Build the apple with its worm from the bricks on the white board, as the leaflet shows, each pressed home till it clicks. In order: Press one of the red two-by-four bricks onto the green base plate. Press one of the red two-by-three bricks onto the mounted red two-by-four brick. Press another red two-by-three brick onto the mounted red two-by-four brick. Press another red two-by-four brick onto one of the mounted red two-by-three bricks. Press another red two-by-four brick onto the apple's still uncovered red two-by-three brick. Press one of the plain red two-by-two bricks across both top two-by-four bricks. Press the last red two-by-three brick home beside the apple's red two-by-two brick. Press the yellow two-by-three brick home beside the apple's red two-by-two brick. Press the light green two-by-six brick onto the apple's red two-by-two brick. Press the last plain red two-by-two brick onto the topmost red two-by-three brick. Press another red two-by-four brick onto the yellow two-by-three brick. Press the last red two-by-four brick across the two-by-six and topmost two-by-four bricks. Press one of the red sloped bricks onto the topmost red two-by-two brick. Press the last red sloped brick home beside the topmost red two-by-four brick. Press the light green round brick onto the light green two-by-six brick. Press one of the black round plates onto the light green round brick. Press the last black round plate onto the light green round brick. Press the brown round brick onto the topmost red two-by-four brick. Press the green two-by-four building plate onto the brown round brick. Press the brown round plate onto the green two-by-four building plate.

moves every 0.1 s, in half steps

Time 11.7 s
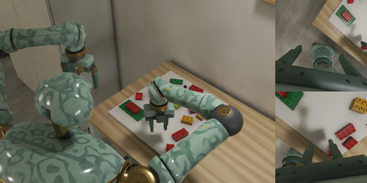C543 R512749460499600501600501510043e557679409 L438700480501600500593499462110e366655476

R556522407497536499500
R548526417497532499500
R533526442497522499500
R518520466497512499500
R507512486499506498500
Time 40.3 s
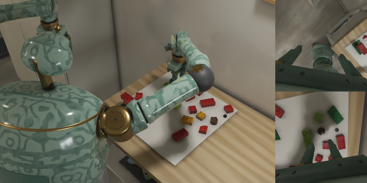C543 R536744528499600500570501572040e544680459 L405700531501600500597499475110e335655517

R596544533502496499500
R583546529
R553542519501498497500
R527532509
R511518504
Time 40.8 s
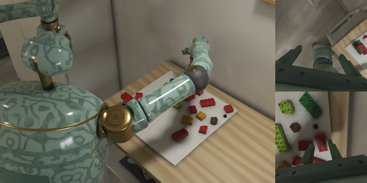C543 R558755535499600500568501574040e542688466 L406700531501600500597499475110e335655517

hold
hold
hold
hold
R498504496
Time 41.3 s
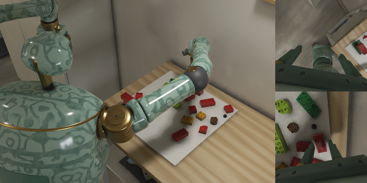C543 R558756535500600500568500574040e542688467 L405700531501600500597499475110e335655517

R497510495500498500500
R497516495
R499522498
R499520498
R500514500
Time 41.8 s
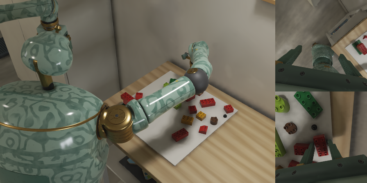C543 R558761535500600500567500574040e542690466 L406700531501600500597499475110e335655517

R499510498
R499506498500500500460
R500502500
hold
hold
R499496498
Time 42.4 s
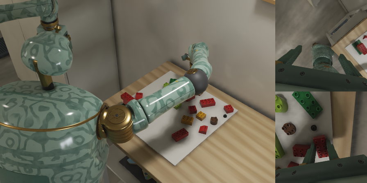C543 R558762535500600500567500574030e542691467 L405700531501600500597499475110e335655517

R499480498
R499456498
R499420498
R493398495
R460410477500502500500
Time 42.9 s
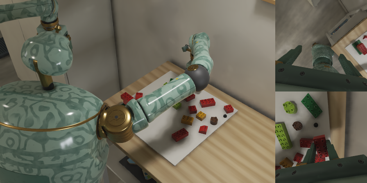C543 R557747535500600500567500574030e542684464 L406700531501600500597499475110e335655517

R422442458500504500500
R401468446500504500500e517470447 Le500500500
R393482443498504501500
R391492444498504501500
R390500442499506503500
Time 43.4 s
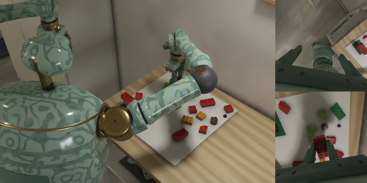C543 R535738523501600501569499572030e546677452 L405700531501600500597499475110e335655517

R392504441499506503500
R390506442499504503500
R389512445499504503500
R391518444499504503500
R401526448499504503500
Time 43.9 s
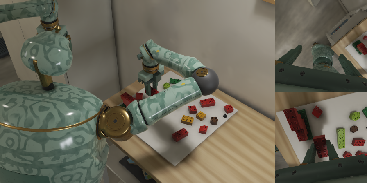C543 R505740509501600501572499569030e546677451 L405700531501600500597499475110e335655517

R414532455499504503500
R440532469
R467528483e493506521
R485518492e496500511
R496508495
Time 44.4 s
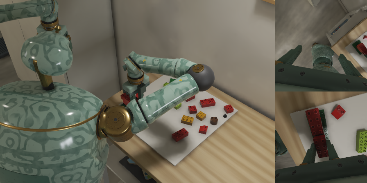C543 R489748501500600500574500567030e544678457 L406700531501600500597499475110e335655517

R499502498
hold
hold
hold
R496502502500502500500
R493506503
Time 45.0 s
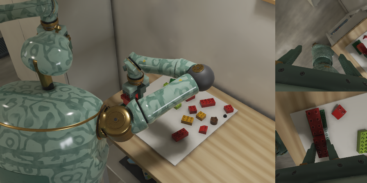C543 R489749501500600500574500567030e544678458 L405700531501600500597499475110e335655517

R493506503
R496504502
R500502500
R502502499
R500504500
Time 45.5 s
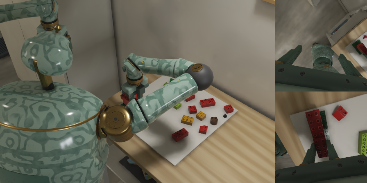C543 R488750501500600500574500567030e544679459 L405700531501600500597499475110e335655517

R499506498
R499510498
R499514498
R499522498
R499526498
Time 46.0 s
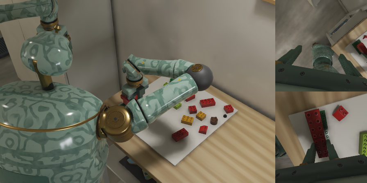C543 R488752502500600501575499567030e544680460 L405700531501600500597499475110e335655517

R499524498
hold
hold
R501512497
R501502497498500501510
R499500498
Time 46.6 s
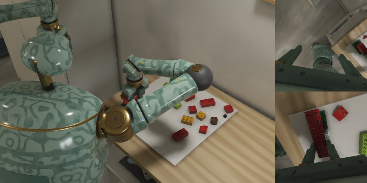C543 R488752502500600500575500567040e544680460 L405700531501600500597499475110e335656517

R499496498
hold
R500494500
R500482500
R504462500500502500500
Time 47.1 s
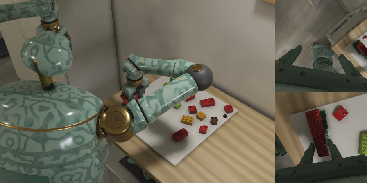C543 R488750502500600500575500567040e544679459 L405700531501600500597499475110e335655517

R526444499500508500500
R555436498499516498503
R582456500499522498500
R600480500500528500500
R606502500500530500500
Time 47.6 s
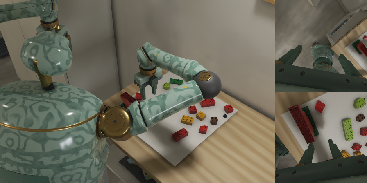C543 R505738501499600500584501554043e549678445 L405700531501600500597499475110e335655517

R609512501501530497500
R607520501501530497500
R607528501499530498500
R605536501499530498500
R602542500499530498500
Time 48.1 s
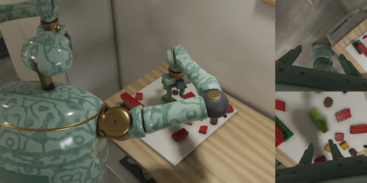C543 R533744502499600500596501528043e553687432 L405700531501600500597499475110e335655517

R593548499501526497500
R578550500501522497500
R551544500499514498500
R525532501499506498500
R509516500501502497500
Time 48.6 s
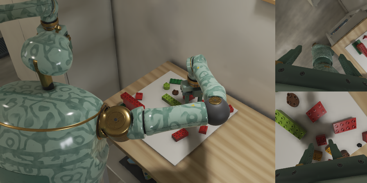C543 R550755502499600500599501512043e553691430 L406700531501600500597499475110e335655517

R502504499
hold
hold
hold
hold
R498514496
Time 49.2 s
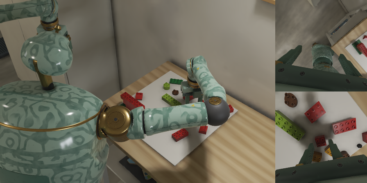C543 R550756502500600500599500512043e553692430 L405700531501600500597499475110e335655517

R498528496500498500500
R498530496
R499524498
R499514498
R498506501500500500460
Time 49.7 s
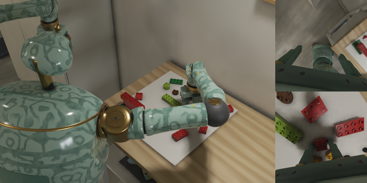C543 R550763501500600500599500513043e554693431 L405700531501600500597499475110e335655517

R498502501500500500460
R500500500500500500460
hold
R499496498
R499478498
R499456498
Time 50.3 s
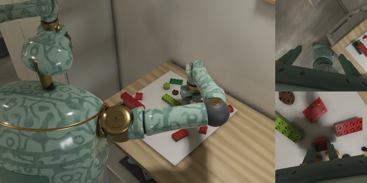C543 R550760501500600500599500512030e554693431 L406700531501600500597499475110e335655517

R495424498500498500500
R482404500500494500500
R444418503500486500500
R407446505497476499500
R386468508497470499500
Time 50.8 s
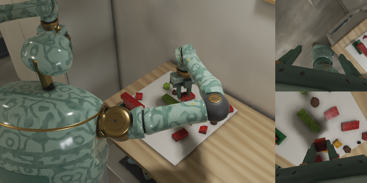C543 R536741502501600500597499526030e553688431 L405700531501600500597499475110e335655517

R379480507500468500500
R378490506499468503500
R378494506499468503500
R377500508499468503500
R376504506499468503500
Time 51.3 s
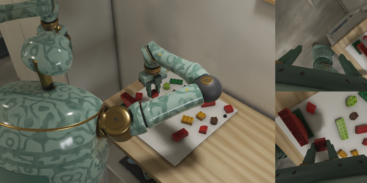C543 R504739505501600500585499553030e549682447 L405700531501600500597499475110e335655517

R385508505502470504500e465480579
R398512505502474504500
R428518502499482503500
R456518501499490503500
R480512501501496502500
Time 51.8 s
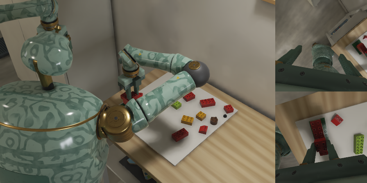C543 R484743506500600500575500566030e542680464 L405700531501600500597499475110e335655517

R495506498
R499502498
hold
hold
R498502501
R496506502
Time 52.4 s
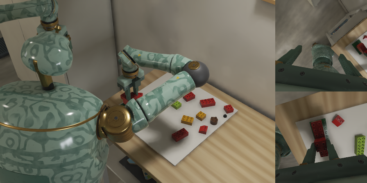C543 R484744506500600500575500566030e541680464 L405700531501600500597499475110e335655517

R498506501
R499504498
R499504498
hold
R501502497
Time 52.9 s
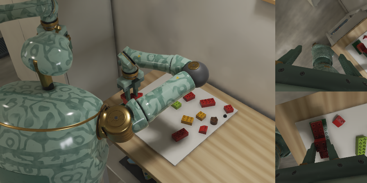C543 R484746506500600500575500566030e541681465 L405700531501600500597499475110e335655517

R501504497
R501510497
R500514500
R500518500
R499520498
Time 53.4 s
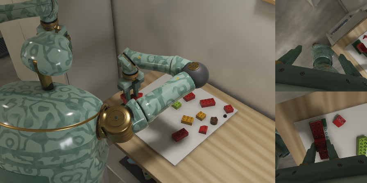C543 R484747506500600501575499566030e541682465 L405700531501600500597499475110e335655517

R499520498
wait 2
R500510500
R500502500498500501510
R499500498
R499498498
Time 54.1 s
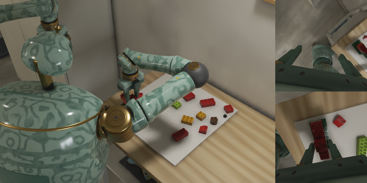C543 R484747506500600500575500566040e541682465 L405700531501600500597499475110e335656517

hold
R500494500
R502480499500498500500
R507460501500494500500
R533438508500482500500
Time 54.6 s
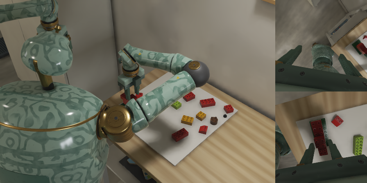C543 R485741507500600500572500569040e542680464 L405700531501600500597499475110e335655517

R562432514500464500503
R591452523500448500500
R607482528500436500500
R612506530499432498500
R612522530499432498500
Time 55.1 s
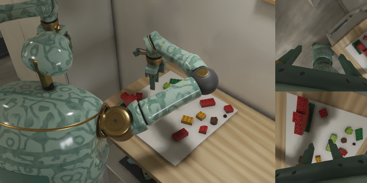C543 R511734513499600500527500596043e546677451 L405700531501600500597499475110e335655517

R611534528501434497500
R609542527501434497500
R607550528499436498500
R602556528500438500500
R592562524502444499500e500516513
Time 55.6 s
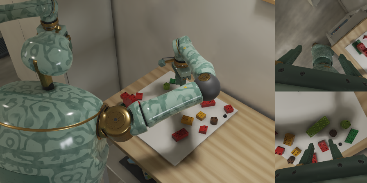C543 R540746521498600500468500595043e549682450 L405700531501600500597499475110e335655517

R576562519501454497500e498520519
R550550511501470497500e499520516
R525536506501486497500
R508520503501494497500
hold
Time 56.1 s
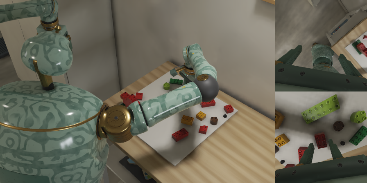C543 R549756523500600500450500587043e548686453 L405700531501600500597499475110e335655517

R500500500500500500500
hold
hold
R499512498
R498526496
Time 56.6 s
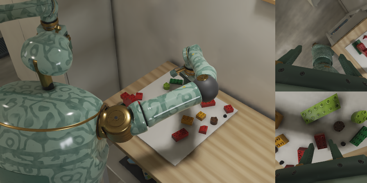C543 R549758523500600500451500587043e548687453 L405700531501600500597499475110e335655517

R499528498
R499522498
R497512499
R499506498500500500460
R500502500500500500460
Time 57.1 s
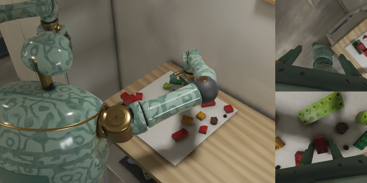C543 R549763523500600500451500587043e548689454 L405700531501600500597499475110e335655517

R500500500500500500460
hold
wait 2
R499500498500500500490
R499500498500500500490
R499496498500500500490
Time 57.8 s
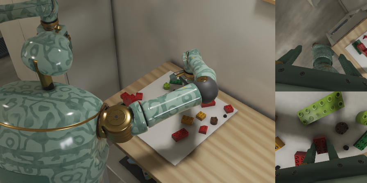C543 R549763523500600500450500587030e548689454 L405700531501600500597499475110e335655517

R501478497
R502454499
R500418500
R493394499500504500500
R456402492500524500500
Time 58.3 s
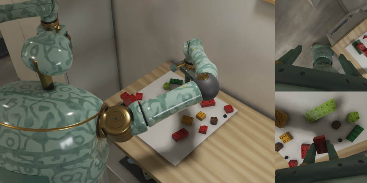C543 R549747523500600500452500587030e548683451 L406700531501600500597499475110e335655517

R416426487499544498500
R394446487499556498500
R384460485500562500500e489476510
R379474483501566502500e489480514
R374480483501566502500
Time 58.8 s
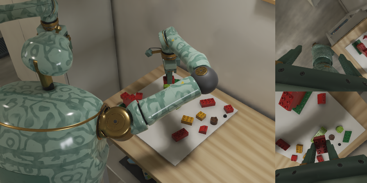C543 R521733520501600500501500600030e546676452 L405700531501600500597499475110e335655517

R374486483501566502500
R374496483499568503500
R374504483499568503500
R379516483501564502500
R393536485501556502500e465510561
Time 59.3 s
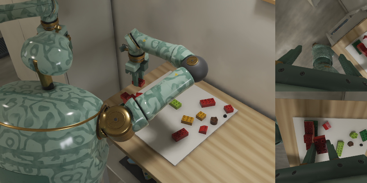C543 R488732516501600500559499581030e539674466 L405700531501600500597499475110e335655517

R416552487501544502500
R450550493502526504500
R481538498
R496522497
R499510498
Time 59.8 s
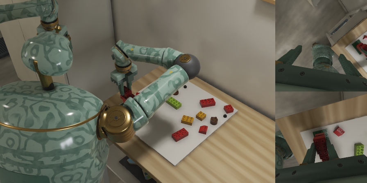C543 R477743514500600501575500567030e535679473 L406700531501600500597499475110e335655517

hold
hold
hold
R501502497
R502506495
R502506495
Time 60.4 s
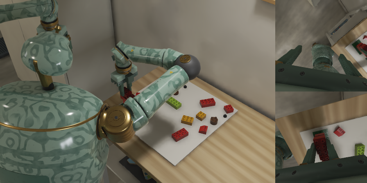C543 R477744514500600501574500567030e535680473 L405700531501600500597499475110e335655517

R501504497
R499504498
hold
R499502498
R499506498
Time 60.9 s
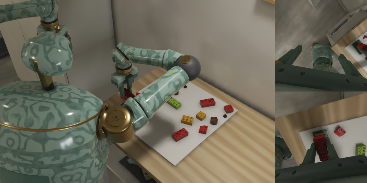C543 R477746514500600501574500567030e536680473 L405700531501600500597499475110e335655517

R500510500
R500516500
R500522500
R500528500
hold
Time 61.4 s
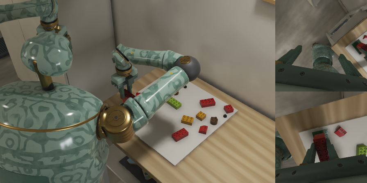C543 R477747514500600501575500567030e535681474 L405700531501600500597499475110e335655517

hold
hold
hold
R502512499
R502502499500500500510
R500500500
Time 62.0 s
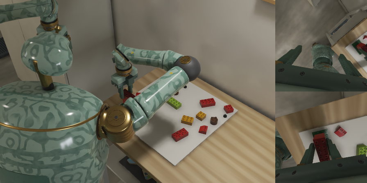C543 R477747514500600500575500567040e536681473 L405700531501600500597499475110e335656517

hold
hold
R499494498
R501478497
R509458496500498500500
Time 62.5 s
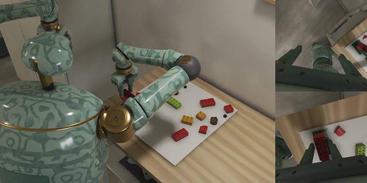C543 R477744514500600500574500567040e536680473 L405700531501600500597499475110e335655517

R539446484500492500500
R572448470499486498503
R598468459499482498500
R609490454500480500500
R612508452498478501500
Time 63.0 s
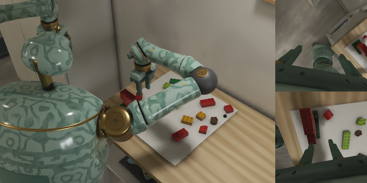C543 R500736504499600501563500577043e546678453 L405700531501600500597499475110e335656517

R612518452499478498500
R611524453499480498500
R611530453499480498500
R611536453498478496500
R605544456498480496500
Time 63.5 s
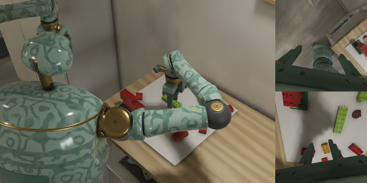C543 R526742493499600501548500588043e553691426 L405700531501600500597499475110e335656517

R593552462499482498500
R579556466499484498500
R549550478
R520538490
R504520498
